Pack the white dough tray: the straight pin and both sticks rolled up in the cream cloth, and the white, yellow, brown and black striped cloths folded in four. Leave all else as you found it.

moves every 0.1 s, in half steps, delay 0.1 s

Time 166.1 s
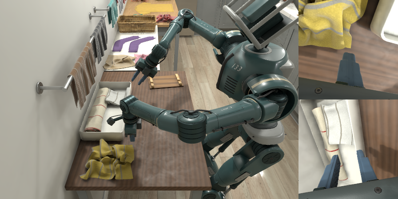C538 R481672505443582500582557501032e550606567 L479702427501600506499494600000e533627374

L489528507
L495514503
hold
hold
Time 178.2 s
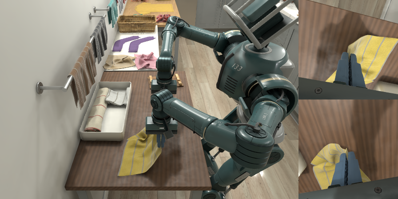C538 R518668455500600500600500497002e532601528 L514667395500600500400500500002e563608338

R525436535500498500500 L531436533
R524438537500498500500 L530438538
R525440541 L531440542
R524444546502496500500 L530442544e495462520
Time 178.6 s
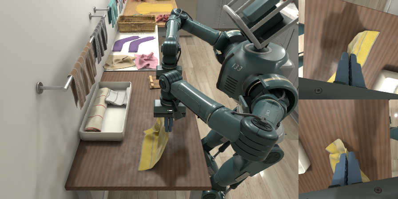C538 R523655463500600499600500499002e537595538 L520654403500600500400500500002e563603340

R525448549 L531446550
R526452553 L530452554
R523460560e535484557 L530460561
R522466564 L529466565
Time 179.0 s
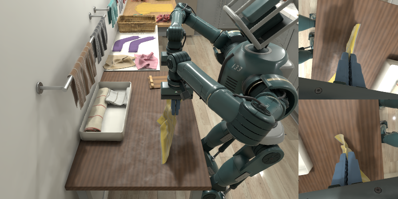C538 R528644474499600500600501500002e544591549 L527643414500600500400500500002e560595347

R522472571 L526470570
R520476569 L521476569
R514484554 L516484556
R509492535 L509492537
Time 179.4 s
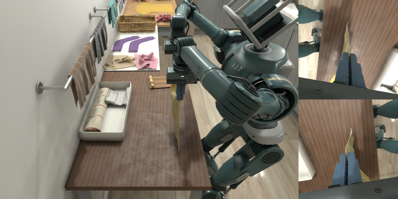C538 R532639488500600500600500500002e552592561 L532638428500600499400500500002e555588356

R506496515 L504496516502500501500
R501498506 L501498504
hold
hold
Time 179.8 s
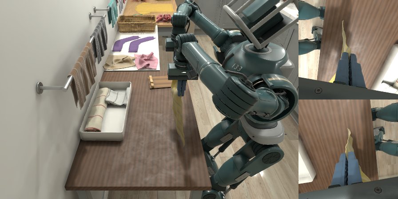C538 R533638491500600500600500500002e553593563 L533638430500600500400500500002e554587358

hold
hold
hold
hold
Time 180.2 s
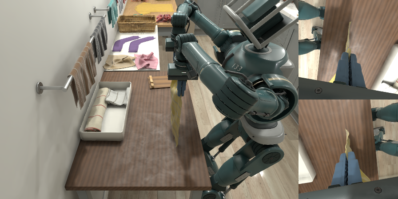C538 R533638491500600500600500500002e553593563 L533638430500600500400500500002e554587358

hold
hold
hold
hold
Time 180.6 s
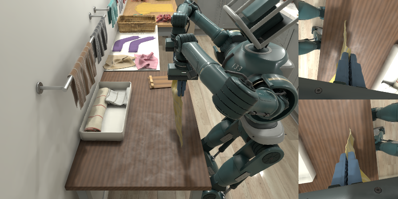C538 R533638491500600500600500500002e553593563 L533638430500600500400500500002e554587358

hold
hold
hold
hold
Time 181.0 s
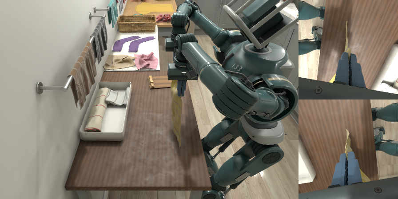C538 R533638491500600500600500500002e553593563 L533638430500600500400500500002e554588358

hold
hold
hold
hold
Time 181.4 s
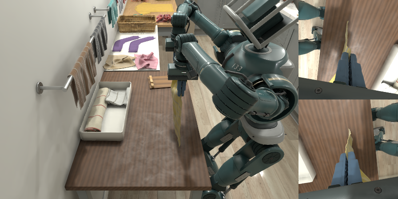C538 R533638491500600500600500500002e553593563 L533638430500600500400500500002e554588358

hold
hold
hold
hold
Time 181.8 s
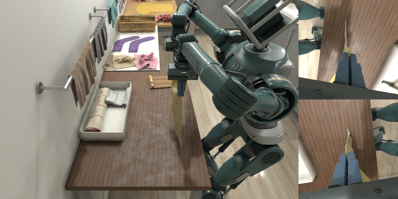C538 R533638491500600500600500500002e553593563 L533638430500600500400500500002e554587358

hold
hold
hold
hold
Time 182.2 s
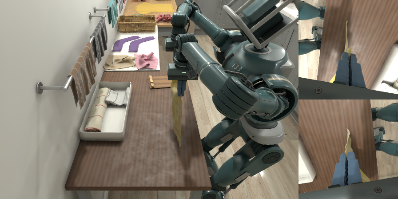C538 R533638491500600500600500500002e553593563 L533638430500600500400500500002e554587358

hold
hold
hold
hold
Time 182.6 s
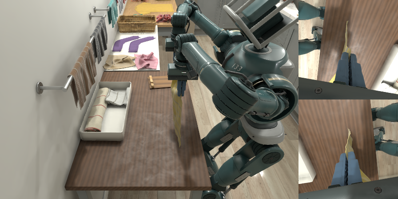C538 R533638491500600500600500500002e553593563 L533638430500600500400500500002e554587358

R499514502 L498514499
R493528504 L493528496e499506496
R483538504 L482540494
R470542505499498504500 L472542495499500504500
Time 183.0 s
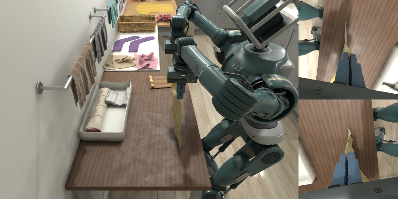C538 R531643491500600500600500500002e552595564 L531643429500600500400500500002e553589357

R455538503500500506500e492512500 L458538496500500506500
R447526501500500508500 L448526499500500508500
R444522500501500510500 L442524500501500510500
R444526500501500510500 L444526500501500510500
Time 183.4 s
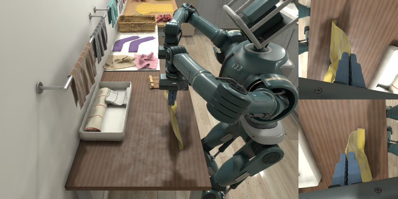C538 R521650492494600500600506501002e550598563 L520649429494600500400494500002e550592358

R447530501501500510500 L446530499501500510500
R449532501499500511500 L448530499501500510500
R451532500499500511500 L448532499498500509500
R449534501500500508500 L451536500498500509500e485512514
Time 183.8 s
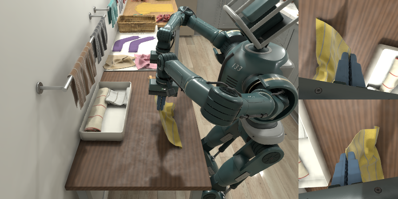C538 R510657492487599500599513500002e547602561 L509656429488599500401488500002e547596360

R448534499500500508500 L451536500501500510500e488512511
R450534498501500510500 L451534500501500510500
R452536500501500510500e489508490 L451534500501500510500
R451536502501500510500e486512487 L451536500501500510500
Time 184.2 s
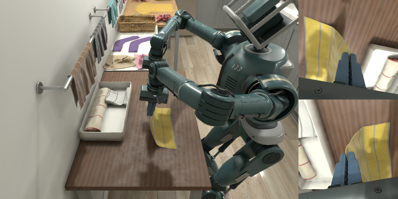C538 R499665491481598500598519500002e544605559 L498664429481598500402481500002e543599363

R452536500500500508500e487518491 L452538498501500510500
R452538500500500508500e487520489 L454538499500500508500
R454538499500500508500 L454538499500500508500
R457538501500500506500 L457538501500500506500
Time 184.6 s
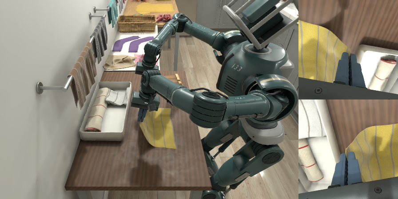C538 R488673491476597500597524500002e540609556 L488672429476597500403476499002e540604366

R471542501500498506500 L471542499500500506500
R492548500 L492548500
R518546499 L516546500
R535542499 L535542501
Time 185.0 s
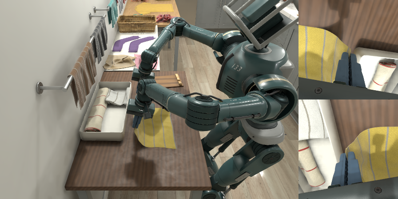C538 R486682491473596500596527501002e539614555 L486682429473596500404473499002e538609367

R543540499 L543540499
R546540501500502498500 L547540498500500498500
R548538500499502496500 L548538500501500496500e501506496
R548536500501500496500 L546536501501500496500
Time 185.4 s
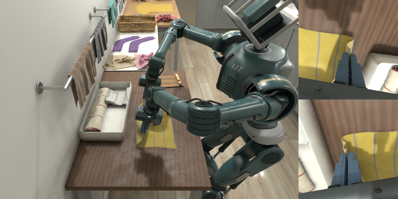C538 R496691491474597500597526500002e540617558 L496690429474597500403474499002e539611364

R537526501 L535526501
R525518500500500498500 L525518500500500498500
L512508499
L504502499
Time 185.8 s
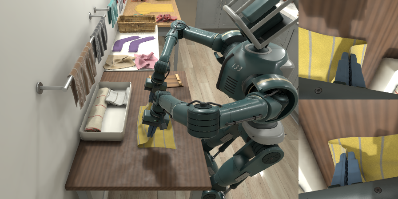C538 R502695492476597500597524500002e541619559 L501695429476597500403476499002e539612364

R500500500
hold
hold
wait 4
R508504498500500498500 L510504499
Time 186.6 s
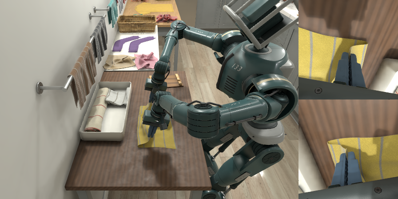C538 R502695492476597500597524500002e541619559 L501694429476597500403476499002e539612364

R518508498 L520510497500500498500
R530514497501500496500 L530516495501500496500
R536518497501500496500e500502500 L535518493500502494500
R538520497500500494500e500502502 L540520494500502494500
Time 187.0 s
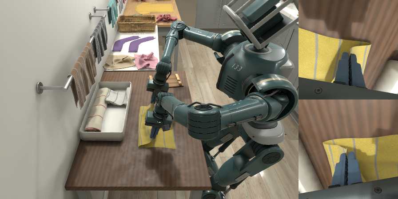C538 R506697491478598500598522500002e541620559 L506697428478598500402478499002e540613362

R536520497499500494500e500506500 L540520496499500494500
R538522497500500492500 L542520496500500494500
R541522498500500492500 L543520497500500492500
R543520497499500490500 L540522496499500490500
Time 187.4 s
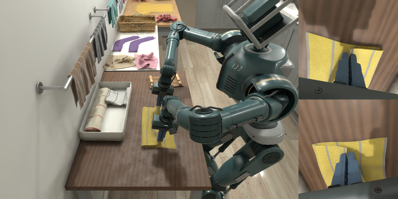C538 R514702490483599500599517500002e541621559 L515701427482598500402482500002e540615360

R539518498499500490500 L539520498499500490500
R531516498500500492500 L531516498500500492500
R520512499501500496500 L520512499500500494500
R510506499 L510506498
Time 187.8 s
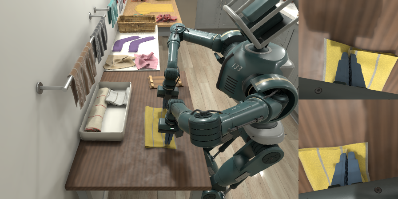C538 R522705490489599500599511500002e541623560 L522705426489599500401489500002e540617360

R504502499
hold
hold
hold
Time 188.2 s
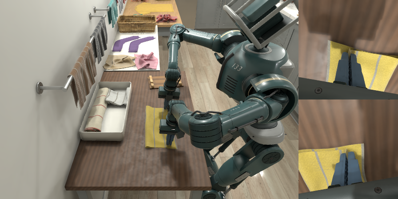C538 R523706490489599500599511500002e541623559 L523705426490599500401490500002e540618359

R500498500 L504498501
R502496500500500498516 L510496499500500500516
R508492500 L514492499
R513490501500500500526 L516490498500500500526
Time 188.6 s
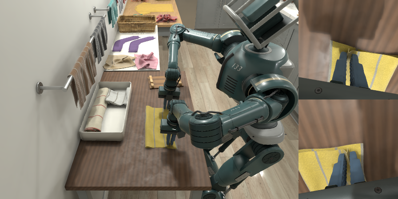C538 R524705490490600500600510500017e541623560 L525704426490599500401490500017e541617359

R516488500 L516488500
R516486500 L516488500
R510490499 L511492501
R504494499500498500500 L504494501
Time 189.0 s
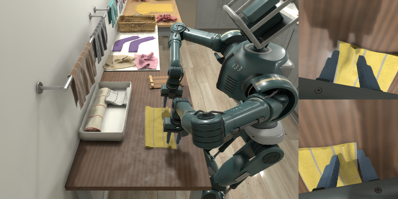C538 R527703490490599500599510500034e541622561 L528702426490599500401490500034e542616358

R501484498502492500500 L501484498
R501466496501486498506 L500468492e512474491
R499454490501476498500 L499454488
R497454486503468497505 L498448484
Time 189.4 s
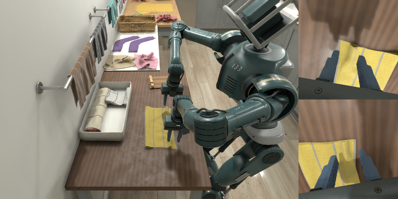C538 R527696489491600500599509511040e542619561 L528696425490599500401490500034e544612356

R495468481503466497500e491474482 L495456481500500502500
R492484477503466497503 L493468479
R491492473501464498500 L492474475499500502500
R489494472501464498504 L490478476499500504500
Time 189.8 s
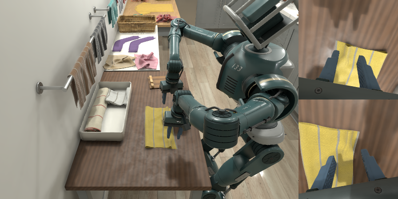C538 R525692484493600500593507536047e539615556 L527688420488599500401488500034e549608351

R488496470501466498500 L488480476
R486496468503466497504 L485482475
R485496467503464497500 L483484475499500504500
R485498467501464498503 L485486475
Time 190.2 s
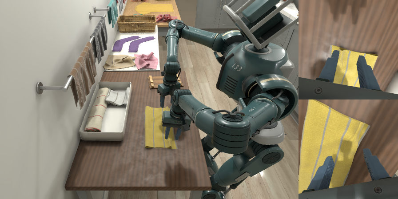C538 R522691477495600500580504560055e536615550 L523684415485599500401485500034e554607346

R486500468501466498500 L486488477501500504500
R486500470502466500500 L484486479
R486500470502464500500 L484486479499500504500
R487500472501464498505 L487484481
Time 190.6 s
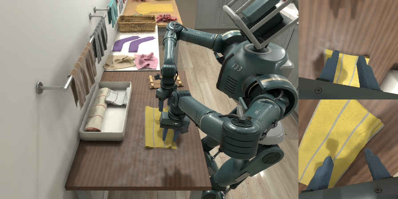C538 R519691471496600500562502579058e533616543 L520681410483598500402483500034e558608343

R487504474501466498500 L487484483499500504500
R488510476500466498500 L486484485
R490514476500464498500e492506475 L486486485499500504500
R490516476500464500503 L486486485500498506500
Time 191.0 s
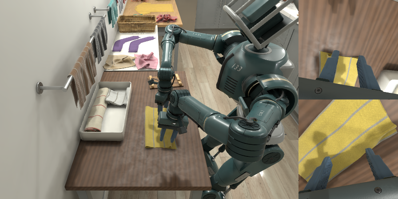C538 R517692465498600500539501592063e531618538 L517678407480598500402480500034e561607341

R488520476502464500500 L486486485
R488524478501464498500 L486486487501500504500
R488526478501466498500 L486488487501500504500
R491526480500468500500 L487488489500500506500
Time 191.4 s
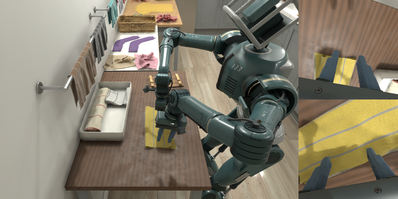C538 R515697460500600500514500599066e529621532 L514675404476597500403476500034e563607339

R494520483500474500500 L490492492
R493514489500482500500 L493494496
R497506495500490500500
hold
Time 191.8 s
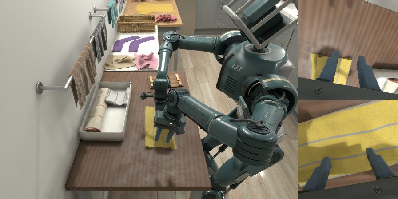C538 R513700458500600500499500600066e528623529 L513673402475597500403475499034e564607338

R500500500
hold
R500502500500500500505
R500510500
R498520500
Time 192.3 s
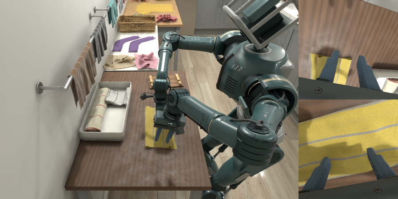C538 R513701458500600500499500600071e528624529 L513673402475597500403475499034e564607338

R496532501
R494538501
R496534501
R498522500
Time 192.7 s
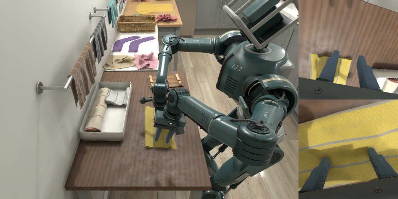C538 R512708458500600500499500600071e528628528 L513674402475597500403475500034e564607338

R500510500
hold
hold
R500508500500500498492
hold
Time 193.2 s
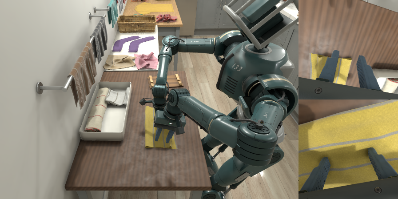C538 R512709458500600500499500600067e528628527 L513673402475597500403475500034e564607338

hold
hold
R500508502500502500492
hold
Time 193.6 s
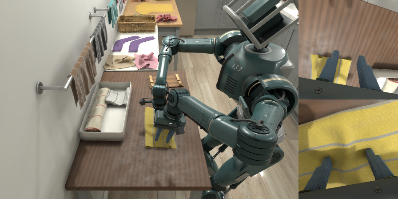C538 R512709458500600500499500600056e528628527 L513673402475597500403475500034e564607338

R502508501500500500500
hold
R502508501500500500493
hold
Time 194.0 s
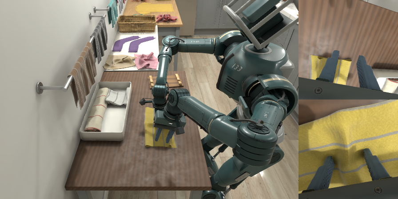C538 R512709458500600500499500600049e528628528 L513673402475597500403475500034e564607338

hold
hold
R500508502500500498492
hold
hold
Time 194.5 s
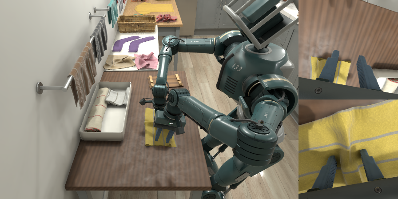C538 R512709458500600500499500600041e528628528 L513673402475597500403475500034e564607338

hold
R500506500500500500492
hold
hold
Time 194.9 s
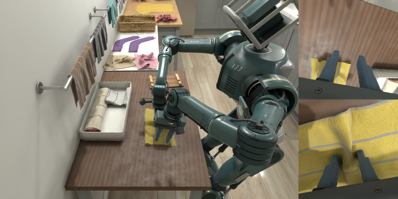C538 R512709458500600500499500600034e528628528 L513673402475597500403475500034e564607338

hold
R502506500500500500493
hold
hold
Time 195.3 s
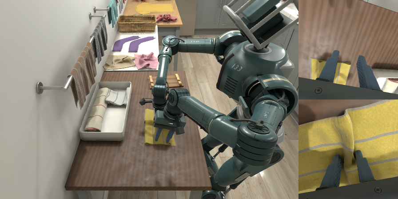C538 R512709458500600500499500600027e528628527 L513673402475597500403475499034e564607338

hold
R500506502500500498493
hold
hold
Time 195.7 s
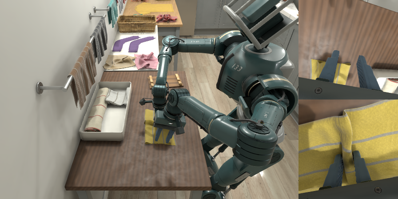C538 R512709458500600500499500600020e528628528 L513673402475597500403475499034e564607338

hold
R500506502500502500492
hold
hold
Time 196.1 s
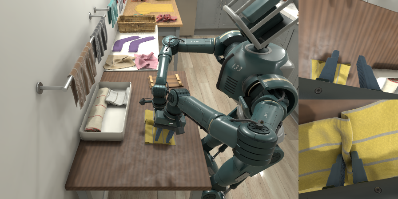C538 R512709458500600500500500600014e528628528 L513673402475597500403475500034e564607338

hold
R502506500502500500493
R502506500502500500493
R500506502500500500495
R500506502500500500495
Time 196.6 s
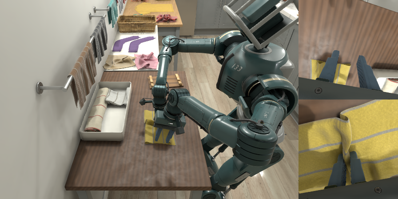C538 R512709458500600500500500600009e528628527 L513673402475597500403475499034e564607338

R500506502500500500495
hold
hold
hold
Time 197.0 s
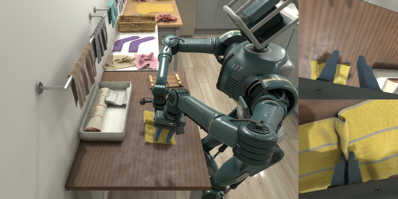C538 R512709458499600500500500600003e528628528 L513673402475597500403475500034e564607338

R502490500500500498490
R502472500
R500450500
R498436500
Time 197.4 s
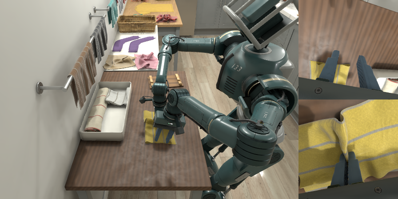C538 R512703458500600500500500600003e528625529 L513674402475597500403475500034e564607338

R498430500500502502500
R498430500500506502500
R496430501500512502500e505456505
R492432502500516502500e507454502
